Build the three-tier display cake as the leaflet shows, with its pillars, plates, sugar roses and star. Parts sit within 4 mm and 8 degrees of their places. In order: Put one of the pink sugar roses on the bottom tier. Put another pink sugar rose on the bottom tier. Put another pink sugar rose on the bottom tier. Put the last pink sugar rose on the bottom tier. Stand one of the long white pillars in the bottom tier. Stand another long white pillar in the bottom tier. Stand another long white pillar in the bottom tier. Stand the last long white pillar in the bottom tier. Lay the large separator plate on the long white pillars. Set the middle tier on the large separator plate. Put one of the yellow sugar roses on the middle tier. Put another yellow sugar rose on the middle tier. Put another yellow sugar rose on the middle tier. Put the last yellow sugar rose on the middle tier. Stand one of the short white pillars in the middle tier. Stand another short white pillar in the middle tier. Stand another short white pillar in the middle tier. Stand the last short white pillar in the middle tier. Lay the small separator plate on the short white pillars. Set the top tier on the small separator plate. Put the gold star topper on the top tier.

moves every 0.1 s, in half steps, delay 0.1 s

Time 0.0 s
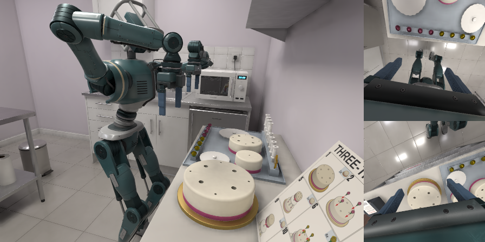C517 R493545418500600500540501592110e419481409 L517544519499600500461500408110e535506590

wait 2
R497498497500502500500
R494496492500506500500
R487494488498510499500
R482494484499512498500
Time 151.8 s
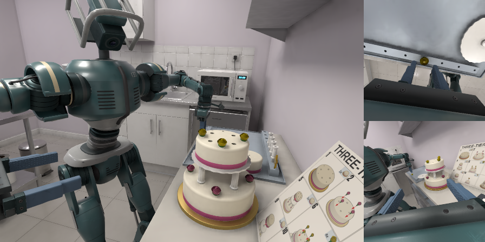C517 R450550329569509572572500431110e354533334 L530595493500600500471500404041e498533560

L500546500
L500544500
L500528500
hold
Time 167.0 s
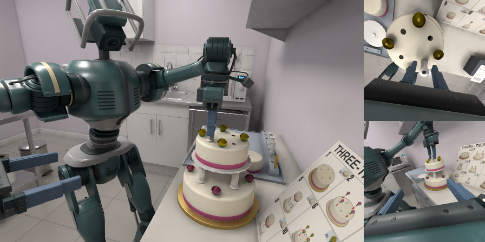C517 R450550329569509572572500431110e354533334 L524553381500600500479500402038e534506455

L500460500
L500452500
L511456512
L535466531
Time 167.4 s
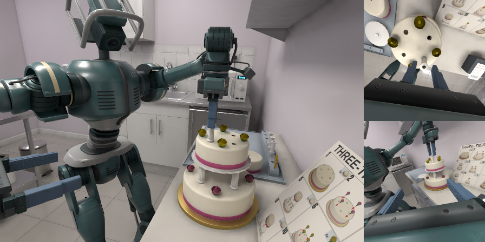C517 R450550329569509572572500431110e354533334 L524546381500600500479500402038e532503455

L558488551500502500500
L570514560e530510561
L575532564500502500500e531516565
L575536564e527522564
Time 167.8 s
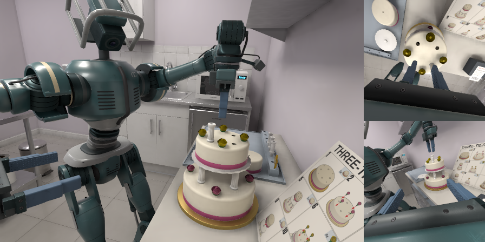C517 R450550329569509572572500431110e354533334 L534543390500600500478500403038e536503464

L575536564500502500500e524526561
L575534564e518522558
L575534564501502498500
L575534564501502498500
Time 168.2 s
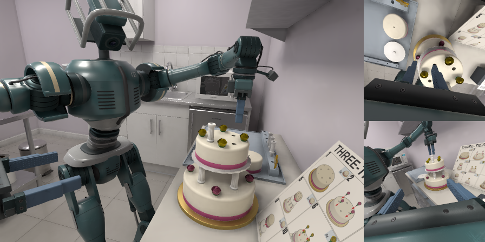C517 R450550329569509572572500431110e354533334 L550550404500600500476500403038e541508478

L575536564500504500500
L575536564
L575534564
L573534563500502500500e501514538
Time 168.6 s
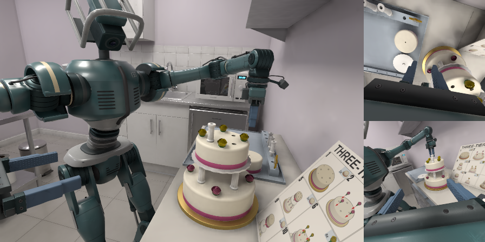C517 R450550329569509572572500431110e354533334 L566558418500600500474500403038e544514489

L575534564
L575534564501502498500
L575534564
L575534564500502500500
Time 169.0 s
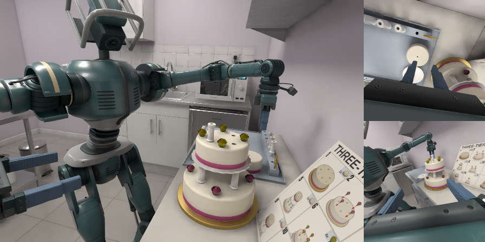C517 R450550329569509572572500431110e354533334 L582565431500600500473500404038e544518496

L575534564500502500500
L575536564
L562540552501502498500
L540544533e504512493
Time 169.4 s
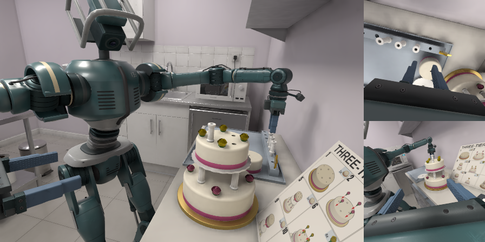C517 R450550329569509572572500431110e354533334 L598573445500600500472500404038e544522498

L519536514
hold
L500504500
hold
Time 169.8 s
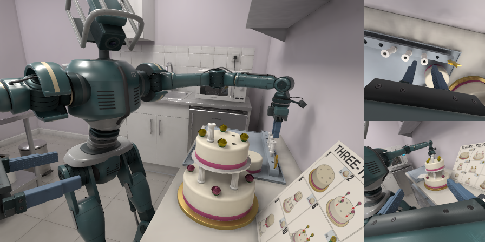C517 R450550329569509572572500431110e354533334 L603580450500600500471500404038e545524497

hold
L500520500
L500540500
L500546500
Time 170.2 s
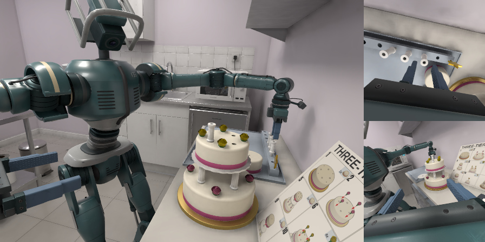C517 R450550329569509572572500431110e354533334 L603582450500600500471500404038e545525497

L502540499
L500534500
L500532500
L500518500
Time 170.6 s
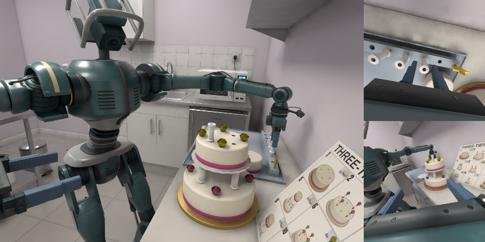C517 R450550329569509572572500431110e354533334 L603591450500600500471500404038e545529497

hold
hold
L500500500500500500477
hold
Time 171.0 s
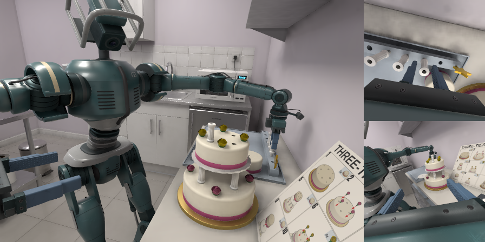C517 R450550329569509572572500431110e354533334 L603592450500600500471500404036e545530497

hold
hold
hold
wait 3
L500480500
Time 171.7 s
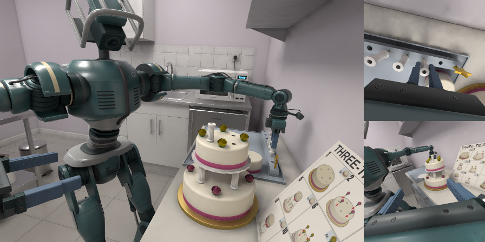C517 R450550329569509572572500431110e354533334 L603592450500600500471500404021e545530497

L500458500
L500440500
L496432499
L486428485e499464496
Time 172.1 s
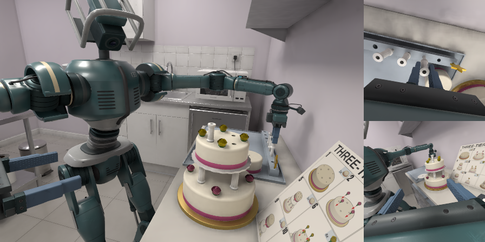C517 R450550329569509572572500431110e354533334 L603585450500600500471500404021e545527497

L470426468
L455430449
L444440437500498500500
L439444432
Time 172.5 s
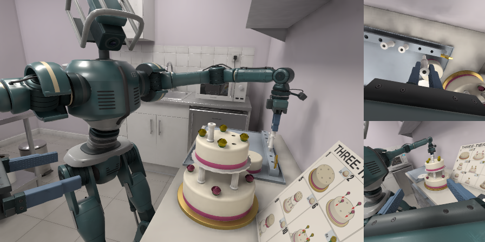C517 R450550329569509572572500431110e354533334 L598569443501600500471500404021e544520496

L439444432499498502500
L439444432499498502500e496468465
L439444432e495466461
L439444432500498500500e494470457
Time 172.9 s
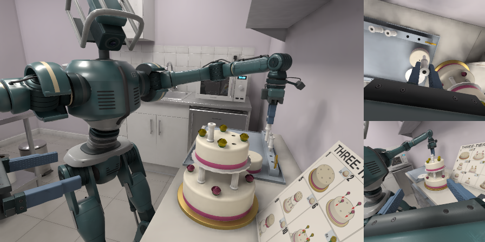C517 R450550329569509572572500431110e354533334 L585558429500600500473500404021e544515491

L439446432502496501500e490468451
L439444432
L437444431500498500500
L439444432
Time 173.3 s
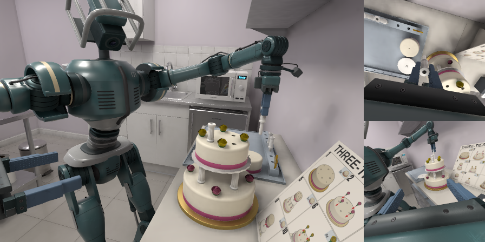C517 R450550329569509572572500431110e354533334 L572546414500600501475501403021e542508481

L441444432499498502500
L438446429499498502500
L436450427500498500500e464466433
L434458426
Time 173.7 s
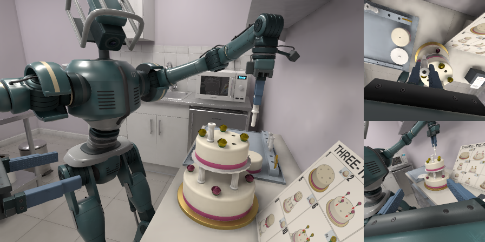C517 R450550329569509572572500431110e354533334 L561535401500600500476500403021e537502467

L434470426500498500500
L433490424500496500500
L440512430
L463536456
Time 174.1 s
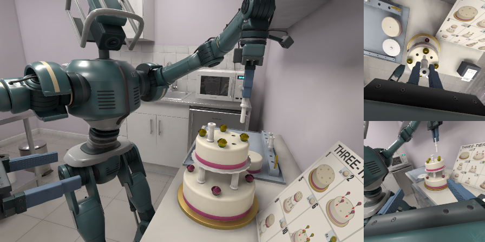C517 R450550329569509572572500431110e354533334 L545527384500600501478501402021e528497452

L488548486
L502534501e512510510
hold
hold
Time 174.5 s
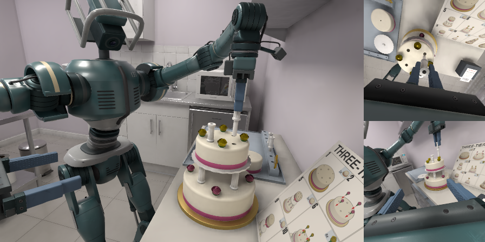C517 R450550329569509572572500431110e354533334 L540535378500600501478501402021e528500449

L498500499
hold
hold
L500510500
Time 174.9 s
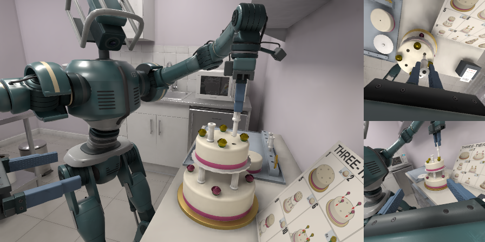C517 R450550329569509572572500431110e354533334 L540535378500600500478500402021e528500449

L502520499
L502524499
L502524499
L501522498
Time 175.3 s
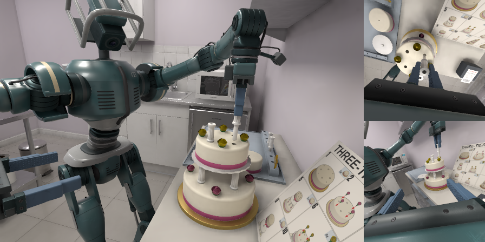C517 R450550329569509572572500431110e354533334 L540538378500600501478501402021e529502450

L500522500
L502532501
L502546501
L500552500
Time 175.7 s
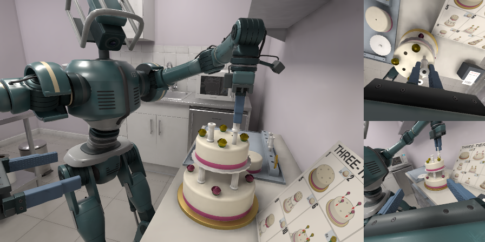C517 R450550329569509572572500431110e354533334 L540544378500600500478500402021e530504450

L500546500
L500528500
hold
hold
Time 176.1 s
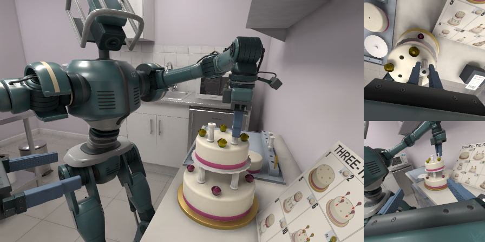C517 R450550329569509572572500431110e354533334 L540552378500600500478500402021e533509452

L500502500500500500517
hold
hold
L500500500
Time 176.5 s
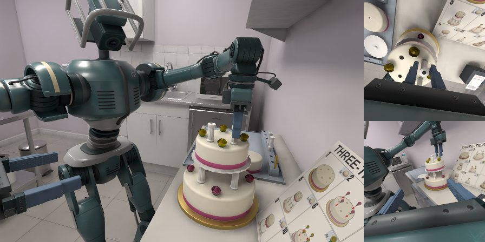C517 R450550329569509572572500431110e354533334 L540553378500600500478500402035e533509452

L500492500
L500478500e494484498
L498462499e488476497
L500450500e487476496
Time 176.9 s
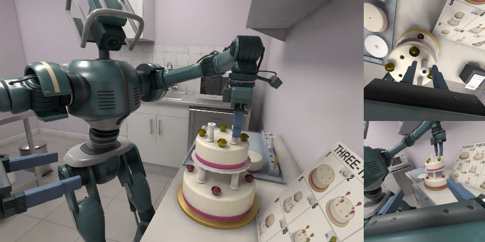C517 R450550329569509572572500431110e354533334 L540551378500600500478500402038e532508452

L511454514e496480507
L530466538e511484533
L548490562500502500500
L559514574
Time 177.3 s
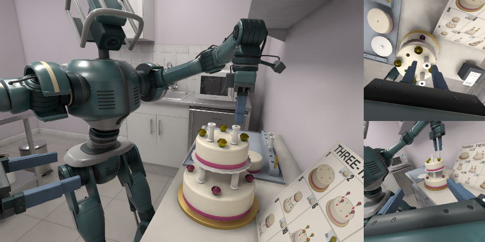C517 R450550329569509572572500431110e354533334 L543542381500600500478500402038e532503454

L562530579
L562536579500502500500
L562534579e524518572
L562534579500502500500e519516570
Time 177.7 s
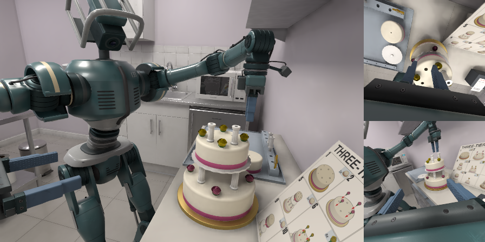C517 R450550329569509572572500431110e354533334 L556547398500600500477500403038e539507469

L562534579e515520567
L564536580502502501500e511520562
L564534580502502501500
L562534579500502500500
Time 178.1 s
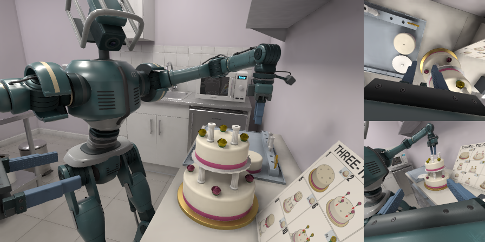C517 R450550329569509572572500431110e354533334 L569554414500600500475500403038e543511484

L562534579
L562534579500502500500
L562534579
L562534579500502500500
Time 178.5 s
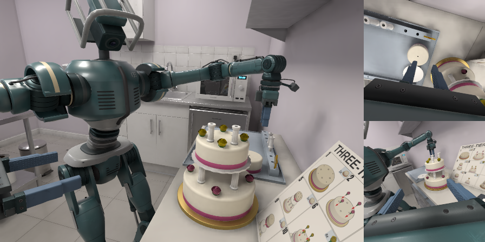C517 R450550329569509572572500431110e354533334 L583561431500600500474500403038e544516495

L562534579e497510532
L564534580501502498500
L563534577501502498500
L563536577500502500500
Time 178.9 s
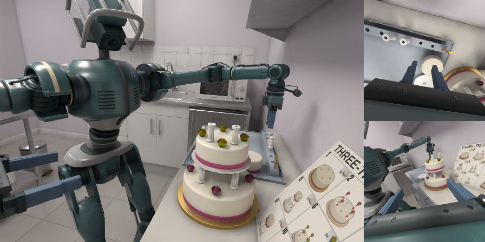C517 R450550329569509572572500431110e354533334 L596569448500600500472500404038e543520502

L551538565500502500500
L535544544
L517538520
L507518506
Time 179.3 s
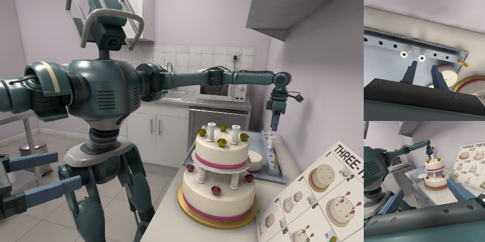C517 R450550329569509572572500431110e354533334 L607577462499600500471500404038e544524503

hold
hold
L500500500
L500504500
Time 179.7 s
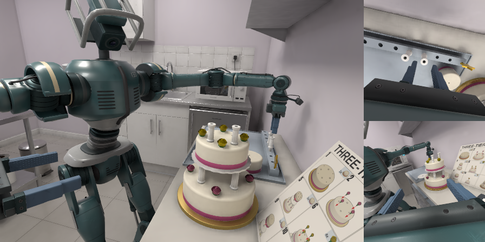C517 R450550329569509572572500431110e354533334 L607579463500600500471500404038e544525503

L500520500
L500538500
L500546500
L500542500
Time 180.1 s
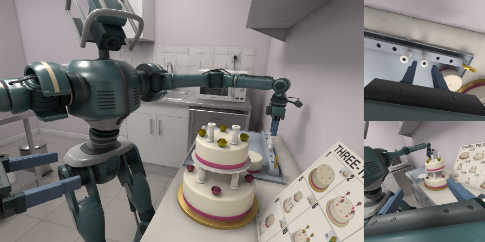C517 R450550329569509572572500431110e354533334 L607584463500600500471500404038e544527503

L500536500
L501530498
L501518498
hold
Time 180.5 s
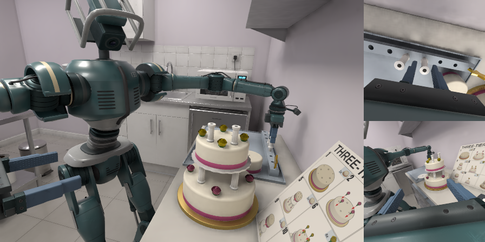C517 R450550329569509572572500431110e354533334 L607592463500600500471500404038e544530503

hold
L499500502500500500477
hold
L500500500
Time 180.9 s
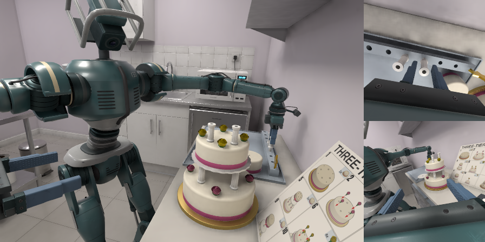C517 R450550329569509572572500431110e354533334 L607592463500600500471500404032e544530503

hold
hold
hold
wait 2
L500480500e498484499
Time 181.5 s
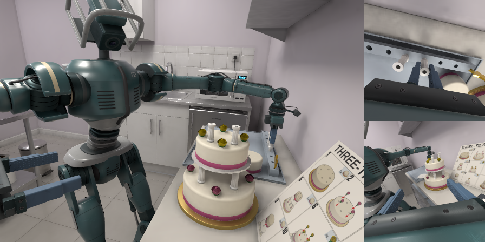C517 R450550329569509572572500431110e354533334 L607592463500600500471500404021e544530503

L500458500
L498438499
L496434499
L481428486
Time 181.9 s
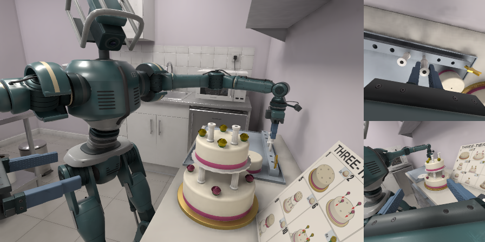C517 R450550329569509572572500431110e354533334 L607585463500600500471500404021e544527503

L463426470
L443430454
L429438443500498500500e495472511
L424446440e494470507
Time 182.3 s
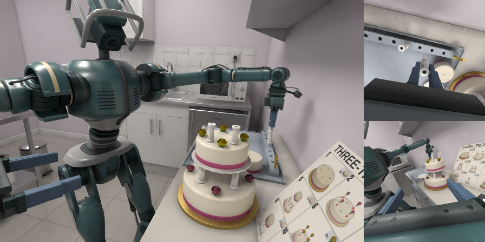C517 R450550329569509572572500431110e354533334 L600569457500600500471500404021e543521505

L422446439499496502500e497476495
L423446437e501478484
L423446435e500476479
L421446435500498500500
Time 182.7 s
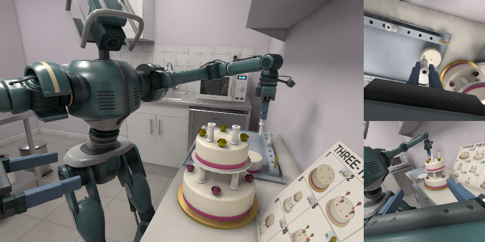C517 R450550329569509572572500431110e354533334 L584558444500600500474500404021e542516505

L421446437
L421444437501498502500
L425446438501498502500
L425446438500498500500e493462454
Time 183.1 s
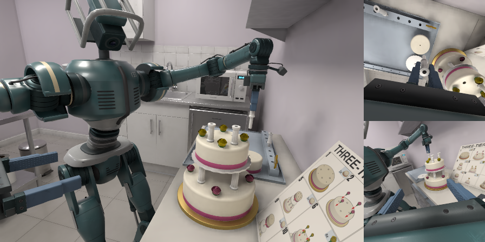C517 R450550329569509572572500431110e354533334 L567546430500600500475500403021e542510498

L423446437e486450454
L423446437499498502500e481446451
L421450435499498502500e479452446
L419458434500498500500
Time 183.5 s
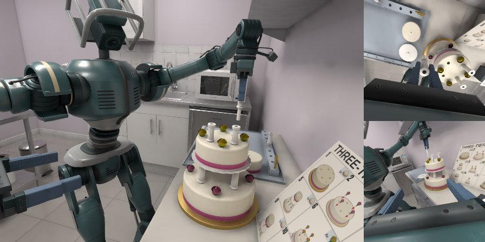C517 R450550329569509572572500431110e354533334 L551534417500600500476500403021e539500488

L417466434500498500500
L417486434
L423508435498498499500
L452534459e493500467
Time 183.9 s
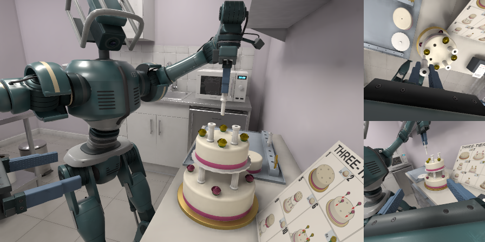C517 R450550329569509572572500431110e354533334 L534527403500600501478501403021e535494475

L484548485499498502500
L500536500
hold
L500502500
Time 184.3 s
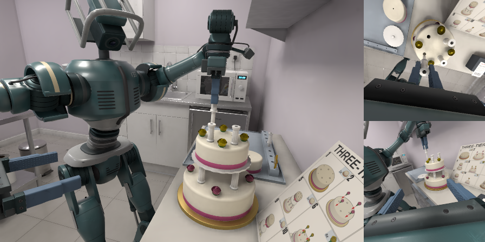C517 R450550329569509572572500431110e354533334 L527535398500600500479500402021e535496471

hold
L502502501
L502510501
L501520498
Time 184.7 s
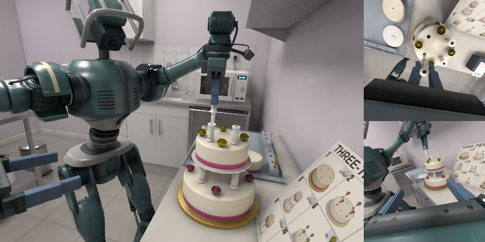C517 R450550329569509572572500431110e354533334 L527535398500600500479500402021e535496471

L501522498
L502522499
L502520501
L500522500
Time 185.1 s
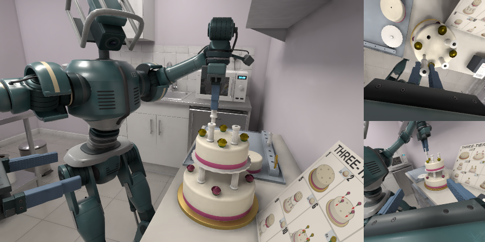C517 R450550329569509572572500431110e354533334 L527539397500600500479500402021e536498471

L500532500
L500546500
L502550501
L500546500e506514502
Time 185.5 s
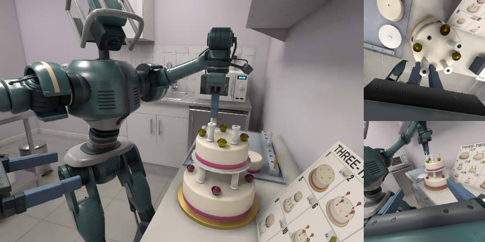C517 R450550329569509572572500431110e354533334 L528546397500600500479500402021e538501471

L500528500
hold
hold
hold
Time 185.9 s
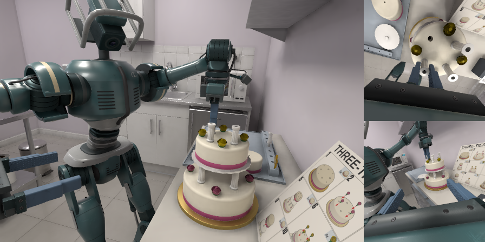C517 R450550329569509572572500431110e354533334 L527552398500600500479500402021e538503472

L501504498500500500517
hold
hold
hold
hold
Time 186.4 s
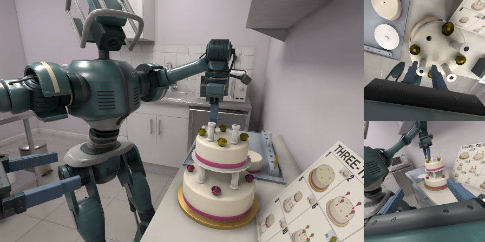C517 R450550329569509572572500431110e354533334 L527552397500600500479500402038e538503472

hold
L500490500
L500476500
L500462500
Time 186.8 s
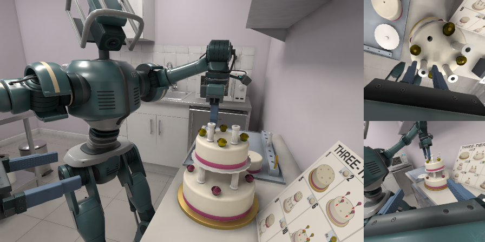C517 R450550329569509572572500431110e354533334 L528552397500600500479500402038e538503472

L498452501
L511454514
L537466536500502500500
L561490556
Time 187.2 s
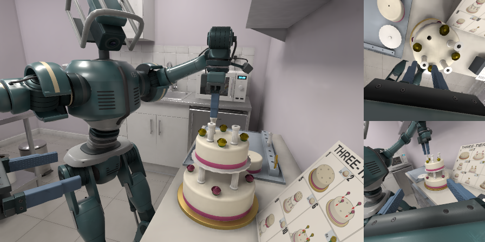C517 R450550329569509572572500431110e354533334 L528543398500600500479500402038e537500472

L576514568500502500500e517518570
L578530573e514520571
L578534573500502500500
L576536573500502500500
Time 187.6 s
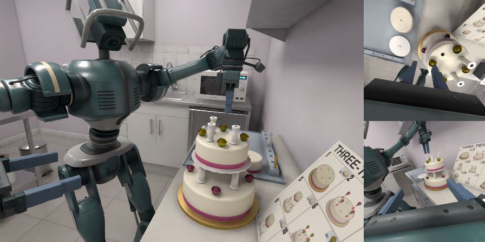C517 R450550329569509572572500431110e354533334 L543545412500600500477500403038e540503486

L578536573
L580534576502502499500
L578534573e499526554
L578534573500502500500e496520549
